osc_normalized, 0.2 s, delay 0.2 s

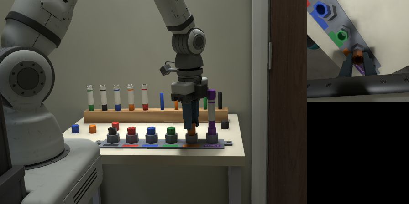R 392 -303 59, 0 0 -100, 87 -50 0, 21. Base. Camera -590 -374 353, 96 17 -23, 16 -99 -5

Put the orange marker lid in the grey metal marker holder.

[0.001, 0.000, -0.019, 0.000, 0.000, 0.000, 0.70, 0.000, 0.000, 0.000]
